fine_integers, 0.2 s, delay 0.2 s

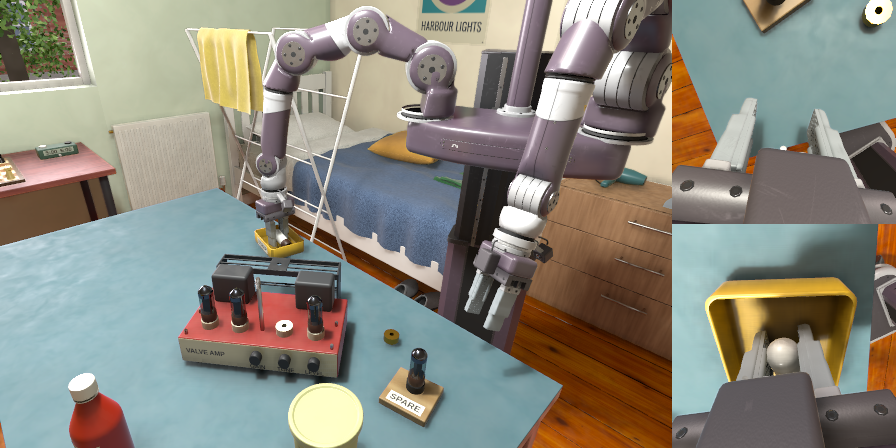R 190 -537 19, 2 4 -100, -92 40 -1, 27. L 386 33 107, 34 -15 -93, -75 -64 -17, 50. Base. Camera 1017 51 573, -80 -39 -45, -45 90 1
19019,-53673,1851,-16973,25934,307,2749,38625,3265,10741,-27693,13348,-5865,5045,0,0,0

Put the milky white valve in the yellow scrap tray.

18943,-53653,1840,-16975,25937,304,4249,38620,3275,10747,-27694,13348,-5868,5045,-5,-1,0
